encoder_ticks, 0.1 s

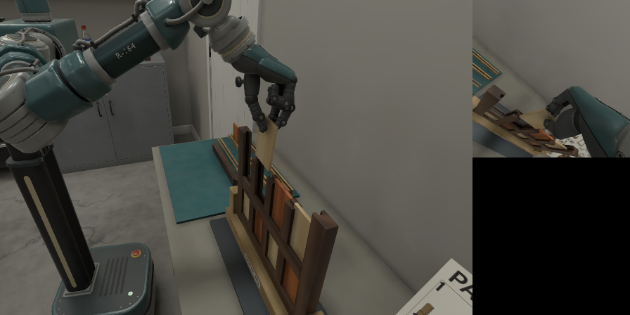R joints 77 72 -46 79 74 -81 -10, 573 -500 369, 3 -18 -98, 99 15 1, 1, tips 15 37 124, 24 53 126, 6 54 125, -10 42 56, -22 42 51. Torso joints 747. Base. Camera 425 -944 571, 17 85 -51, 98 -19 1
2922,2862,1520,2945,2886,1127,1931,1,15,37,124,24,53,126,6,54,125,-10,42,56,-22,42,51,747,0,0,2048

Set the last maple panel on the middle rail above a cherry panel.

2904,2876,1521,2967,2886,1158,1934,0,17,50,120,22,45,122,6,49,122,-10,42,56,-21,41,52,747,0,0,2048
